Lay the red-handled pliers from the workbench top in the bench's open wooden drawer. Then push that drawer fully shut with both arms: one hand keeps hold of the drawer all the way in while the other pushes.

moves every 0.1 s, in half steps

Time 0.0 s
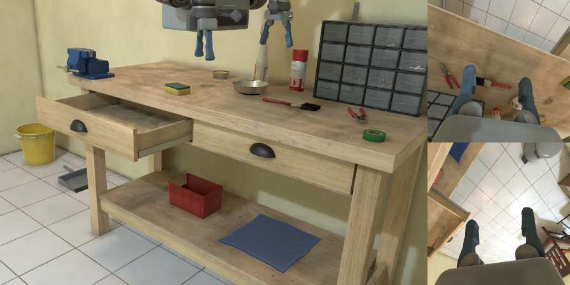C520 R497538518503600498537497407072e442466513 L549532559500600499417500555072e565452612

hold
B500499502
B499498508
B498496516
B497494524
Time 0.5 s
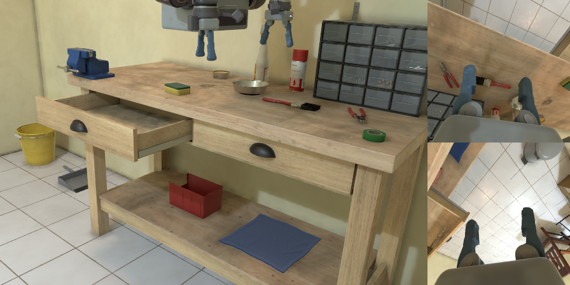C520 R498538517503600499539497408072e444466511 L550532560500600499416500554072e564452613

B497491532
B496489539
B495488546
B494486552
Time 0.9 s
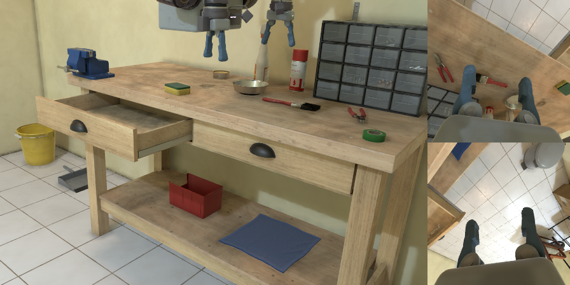C520 R505538516503600499549497413072e452466504 L552532564500600499410500544072e560452618

B494484559
B494482565
B493481569
B493480573
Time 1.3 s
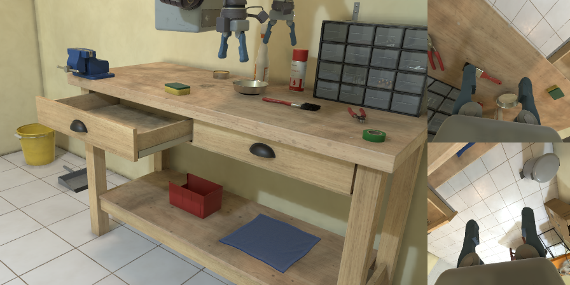C520 R517538515503600499564498424072e467466493 L554532571500600499403500526072e552452626

B493479577
B492478580
B492478582
B492478584
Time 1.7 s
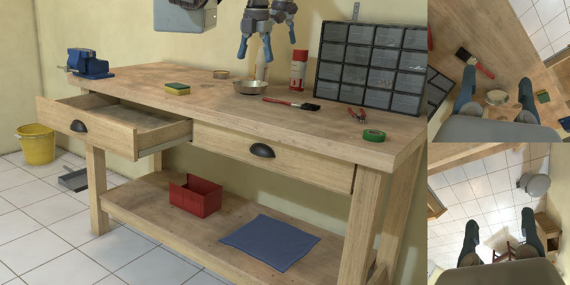C520 R532538517503600500581498441072e489466484 L554532580500600499400500502072e539452633

B492477584
B492477584
B492477583
B492478581
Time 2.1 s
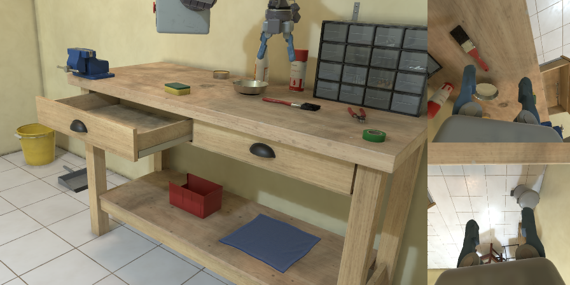C520 R547538523503600501593498463072e513466481 L553532590500600499403500477072e525452637

B493479579
B493479576
B493480572
B493482567
